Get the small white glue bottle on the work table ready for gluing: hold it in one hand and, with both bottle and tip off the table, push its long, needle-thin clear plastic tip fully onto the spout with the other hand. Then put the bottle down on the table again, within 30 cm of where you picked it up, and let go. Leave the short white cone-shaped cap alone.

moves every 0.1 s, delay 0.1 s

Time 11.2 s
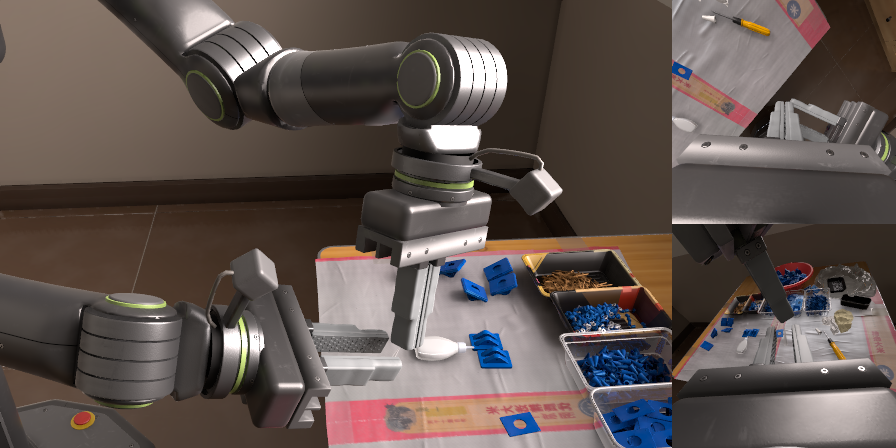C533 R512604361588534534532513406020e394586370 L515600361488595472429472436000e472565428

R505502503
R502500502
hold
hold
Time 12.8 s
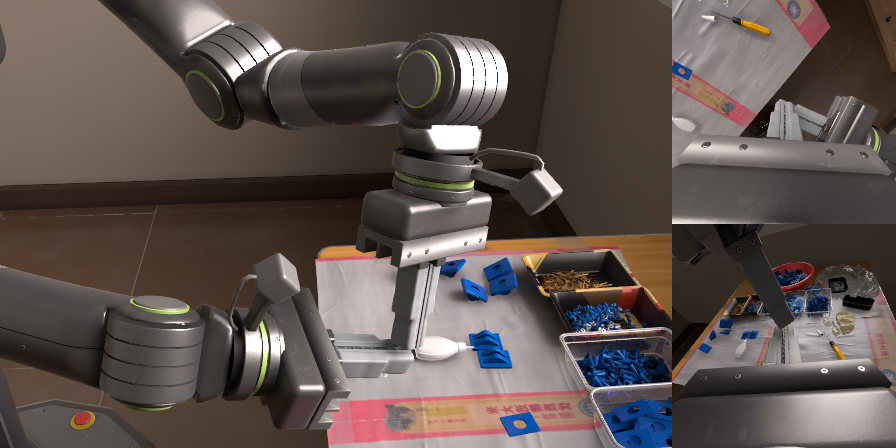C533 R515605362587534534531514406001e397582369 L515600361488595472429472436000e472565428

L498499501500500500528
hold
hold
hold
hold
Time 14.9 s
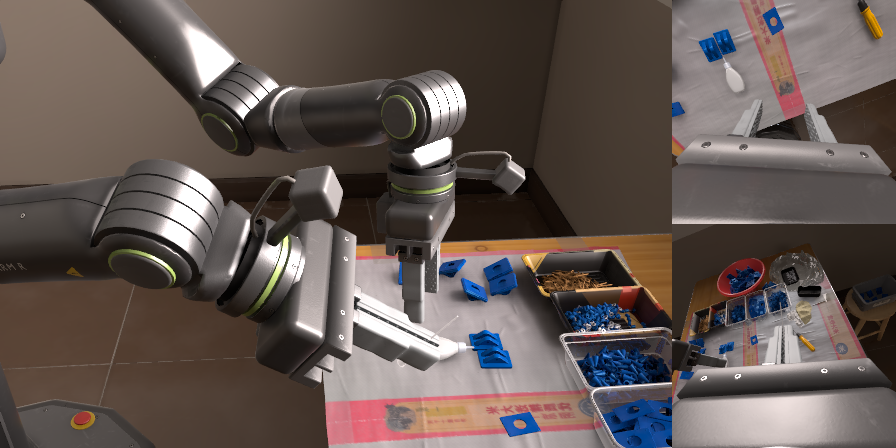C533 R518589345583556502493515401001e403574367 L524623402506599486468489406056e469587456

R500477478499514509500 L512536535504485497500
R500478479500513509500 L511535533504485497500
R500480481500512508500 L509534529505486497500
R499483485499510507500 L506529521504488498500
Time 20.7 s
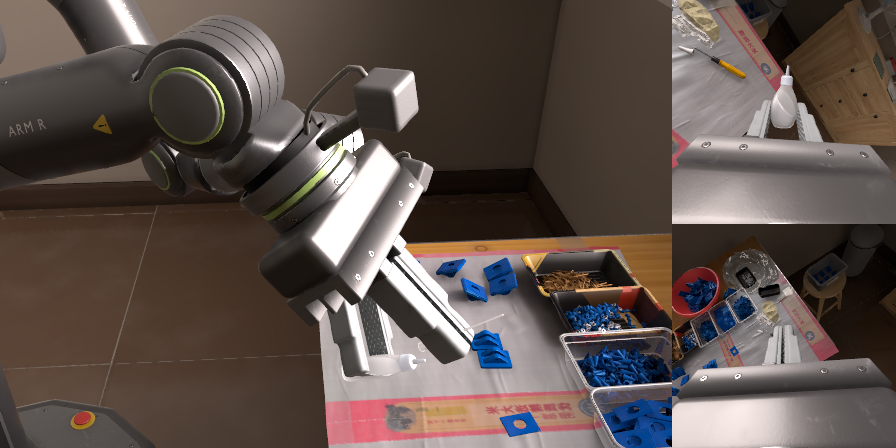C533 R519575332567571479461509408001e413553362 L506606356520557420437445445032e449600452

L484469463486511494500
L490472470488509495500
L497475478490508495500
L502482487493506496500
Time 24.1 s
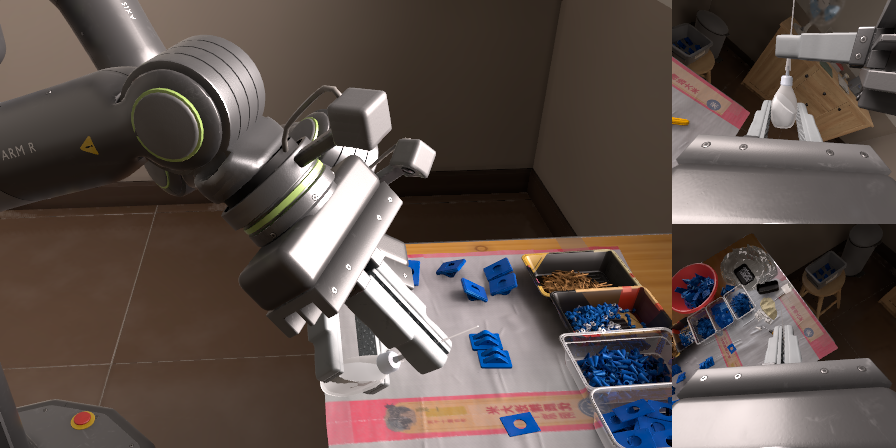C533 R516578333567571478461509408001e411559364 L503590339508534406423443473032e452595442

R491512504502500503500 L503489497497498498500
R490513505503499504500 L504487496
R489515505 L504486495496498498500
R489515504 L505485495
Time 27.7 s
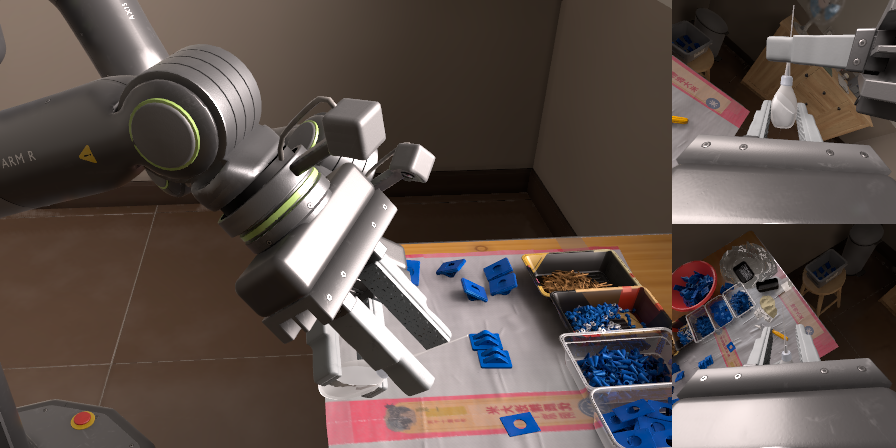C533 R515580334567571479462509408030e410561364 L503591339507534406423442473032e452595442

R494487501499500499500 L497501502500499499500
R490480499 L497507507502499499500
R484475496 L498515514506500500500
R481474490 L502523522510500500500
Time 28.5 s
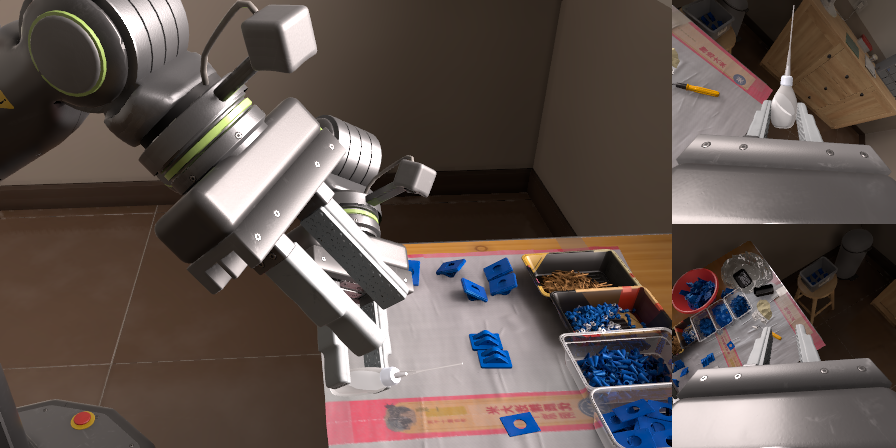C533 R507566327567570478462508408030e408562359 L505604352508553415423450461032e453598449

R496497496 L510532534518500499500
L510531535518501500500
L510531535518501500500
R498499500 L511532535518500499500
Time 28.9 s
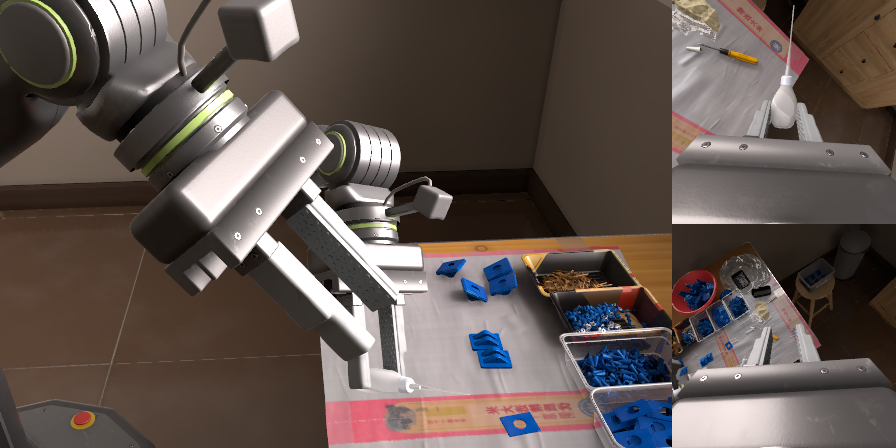C533 R505564325568570478462508408030e407561357 L510619367508574433422463450032e456597454

L510532535518500499500
L510531536518500500500
L510530536518501500500
L510530534518501499500
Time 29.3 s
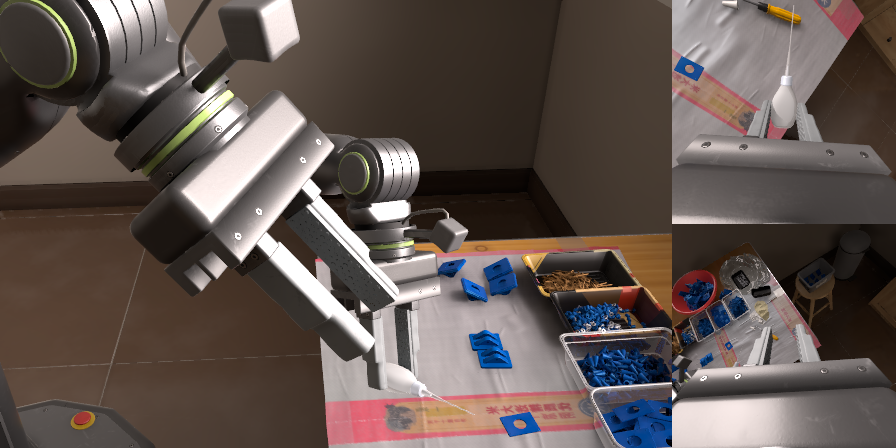C533 R505564324567570478462508408030e407561357 L515634382508589455421478442032e458597457

L509530531517500499500
L507530526515500499500
L504530518513501499500
L501526510510501499500
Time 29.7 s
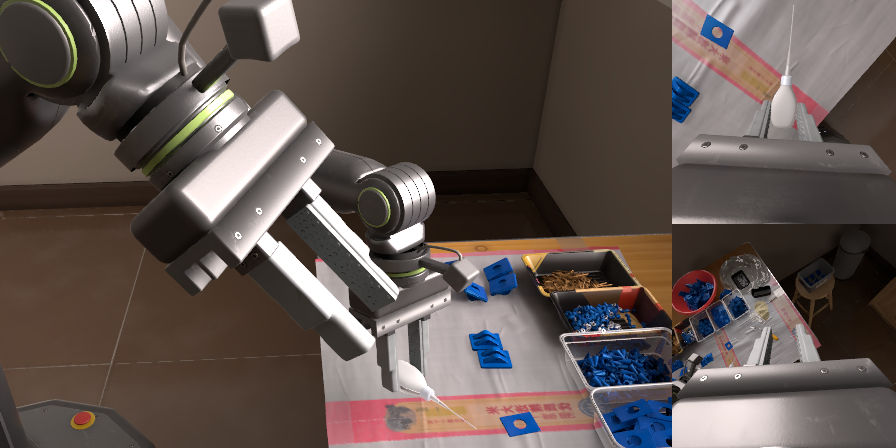C533 R505564325567570478462508408030e407561357 L520648396508597478421493439032e460595456

L499520504506500499500
L499514502503500500500
L499508501501500500500
L499502500
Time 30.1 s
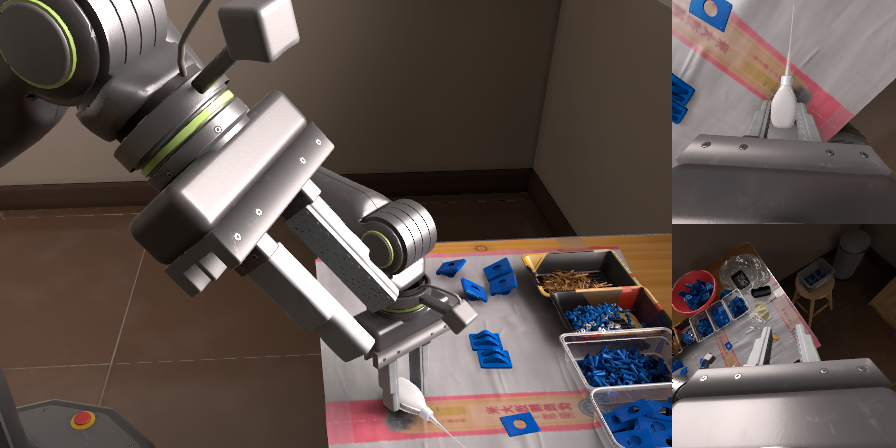C533 R505564324567570478462508408030e407561357 L520658399508599489420500440032e460594452

L498500500
hold
hold
hold
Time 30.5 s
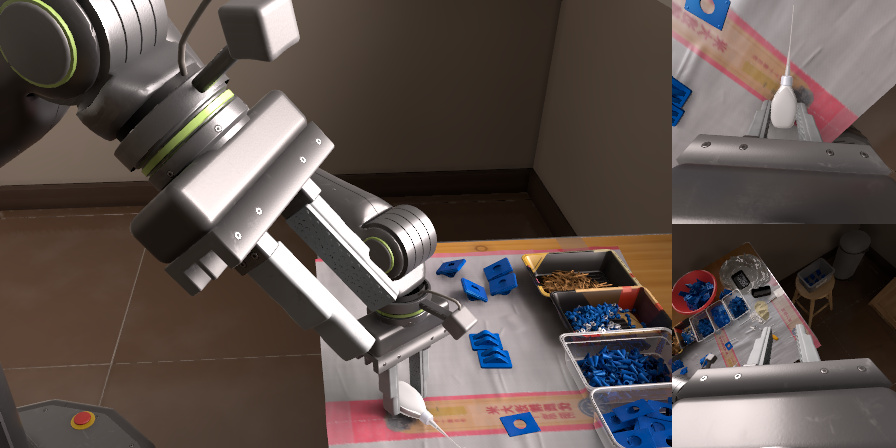C533 R505564325567570478462508408030e407561357 L520659399508599489420500440032e460594452

hold
hold
L499497500
R498500499
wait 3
L498498501500500500524
hold
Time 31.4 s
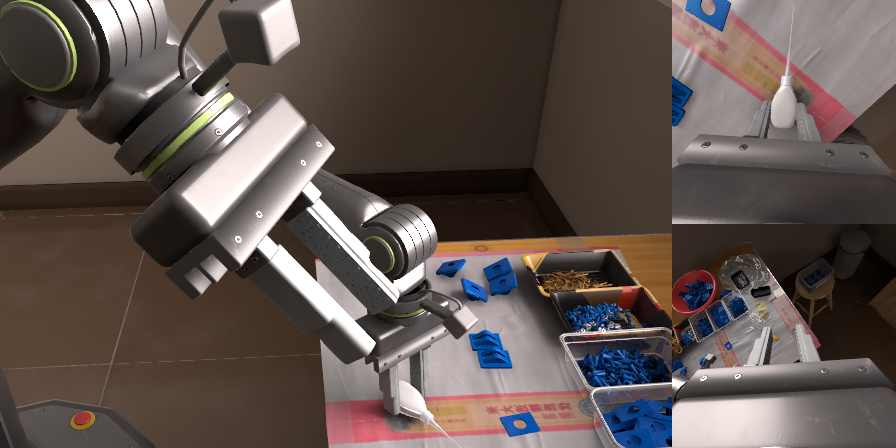C533 R505564324567570478462508408030e407561357 L521658399508599489420500440032e460594452

hold
L499499500
hold
hold
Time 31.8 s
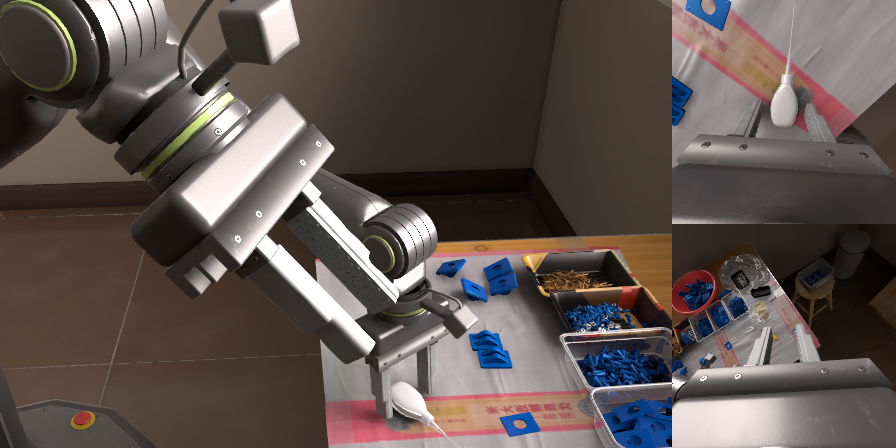C533 R505564324567570478462508408030e407561357 L521658399508599489420500440056e460594452

L498495500
L498490500
L498482501
L498471501
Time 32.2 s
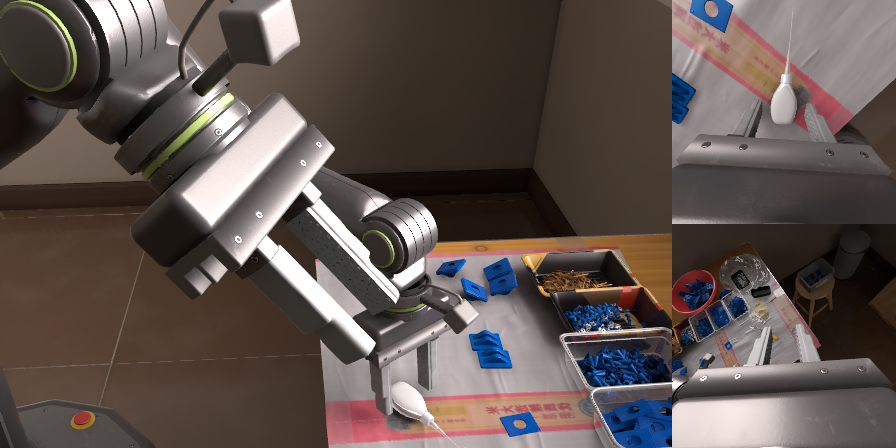C533 R505564324567570478462508408030e407561357 L520656399508599489420500440056e460594452

L498463502
L497459502
L497464502
L498473501
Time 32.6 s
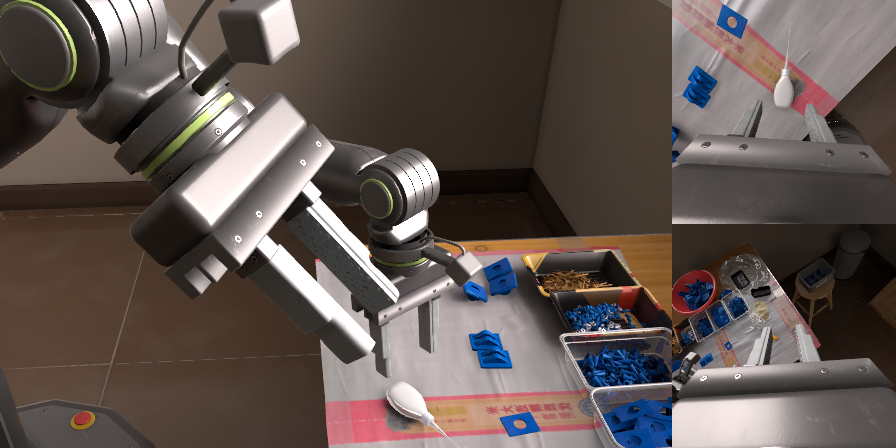C533 R505564324567570478462508408030e407561357 L520640400508599489420500440056e461594455

L498484501
hold
L498498500
hold
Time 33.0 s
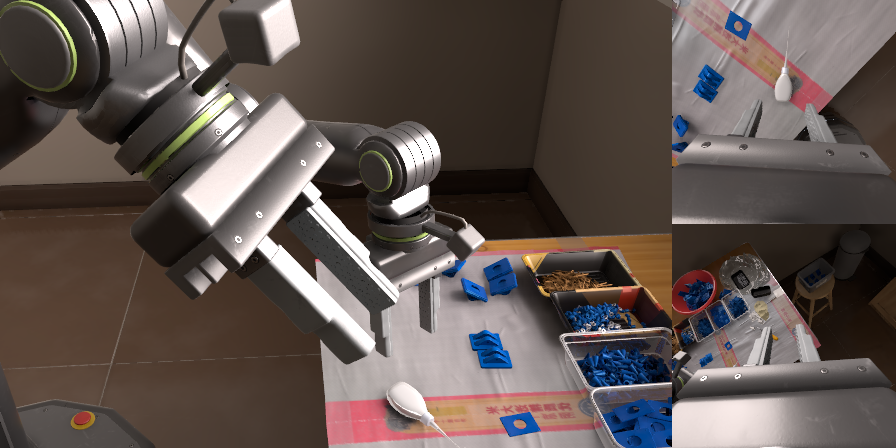C533 R505564324567570478462508408030e407561357 L520635400508599489420500440056e462593455

hold
hold
hold
hold
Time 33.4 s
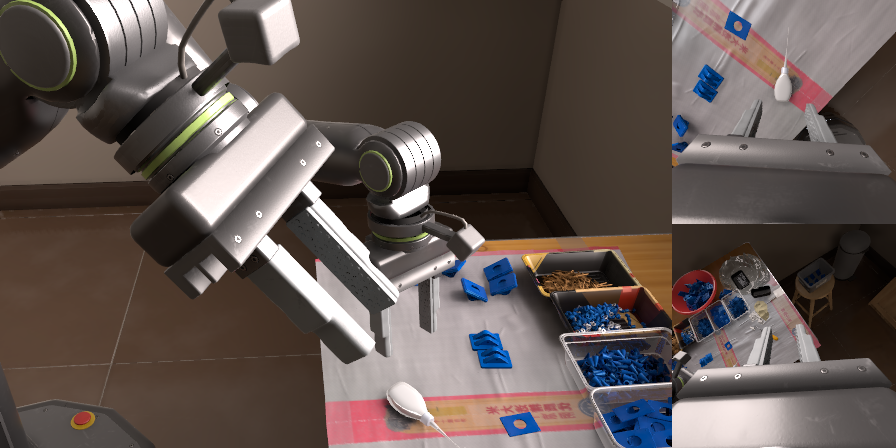C533 R505564324567570478462508408030e407561357 L520635400508599489420500440056e462593455

hold
hold
hold
hold
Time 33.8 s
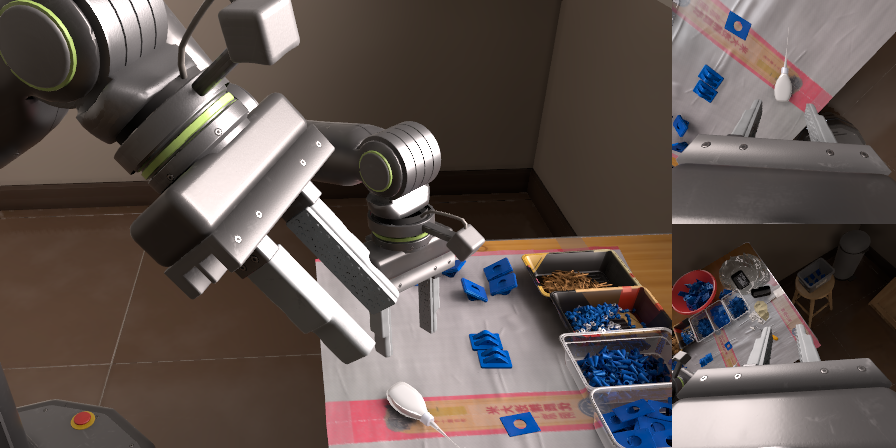C533 R505564324567570478462508408030e407561357 L520635400508599489420500440056e462593455

done
